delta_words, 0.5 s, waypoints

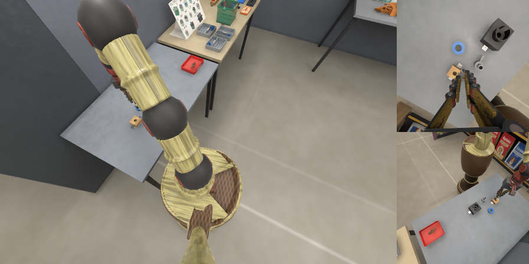R -383 745 602, -1 100 0, 98 1 18, 9. Camera 937, 0 89 46, 100 0 0

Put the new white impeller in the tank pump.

R right 113 down 15 away 144 cw 17 close 9
